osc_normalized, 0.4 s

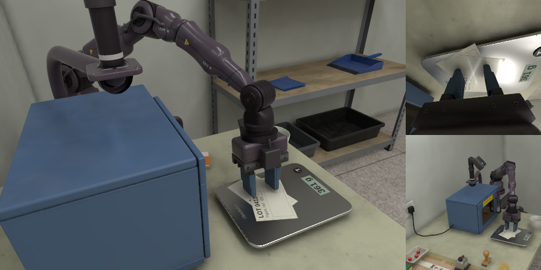R 307 -467 35, 0 -15 -99, 100 -4 0, 40. Camera 45 -848 407, 31 82 -49, 92 -38 -5

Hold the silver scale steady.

[0.004, -0.162, -0.014, 0.211, -0.013, -0.002, -0.70]
